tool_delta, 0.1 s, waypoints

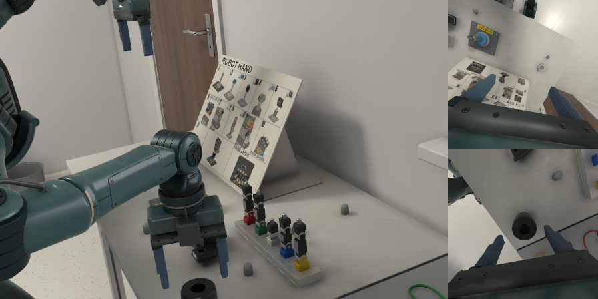R -97 484 734, 1 100 0, 99 -1 16, 83. L -241 226 1357, 0 100 0, -56 0 83, 110. Base. Camera 567, -4 36 93, 99 10 0

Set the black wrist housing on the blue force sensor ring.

R501501512500500500490 B499500500
